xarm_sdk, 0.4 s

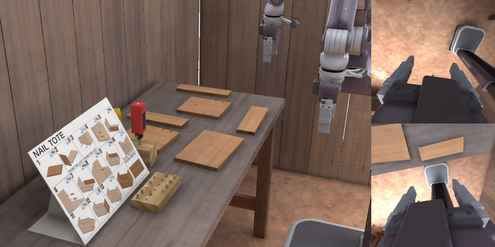R 349 13 1079, 0 0 -100, 0 -100 0, 94. L 68 546 1076, 0 0 -100, 0 -100 0, 94. Base. Camera -44 1879 1663, 34 -84 -42, -93 -37 0
right.set_servo_cartesian([349.4, 12.8, 1079.1, 179.9, 0.0, 0.0])
right.set_gripper_position(850)
left.set_servo_cartesian([68.0, 546.0, 1076.4, 179.9, 0.0, 0.0])
left.set_gripper_position(850)
base.move(0.0, 0.0, 0.0)

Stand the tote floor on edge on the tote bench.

right.set_servo_cartesian([349.0, 13.4, 1067.7, 179.8, 0.0, 0.0])
left.set_servo_cartesian([67.6, 546.6, 1064.9, 179.8, 0.0, 0.0])
